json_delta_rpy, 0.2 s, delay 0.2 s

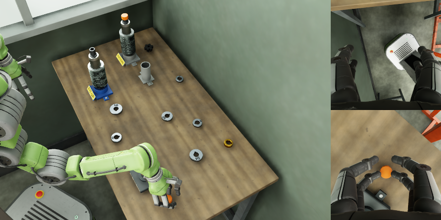R 268 -616 811, 7 -39 -92, -99 -16 0, 25, tips 19 -21 145, 18 19 144, -18 19 143, -18 -19 144. L 361 140 899, 8 -21 -97, -64 -76 11, 126, tips 18 74 147, 18 -74 147, -18 -74 147, -18 74 147. Camera -156 -838 1934, 54 31 -79, 50 -87 0

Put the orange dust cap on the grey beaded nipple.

{"right": {"position": {"x": -0.2, "y": -0.2, "z": -0.9}, "grip": 0.17, "thumb": {"thumb_x": 0.0, "thumb_y": 3.5, "thumb_z": 0.0}, "index": {"index_x": 0.0, "index_y": -3.8, "index_z": -0.2}, "middle": {"middle_x": 0.0, "middle_y": 1.3, "middle_z": 0.1}, "ring": {"ring_x": 0.0, "ring_y": -1.3, "ring_z": 0.1}}}
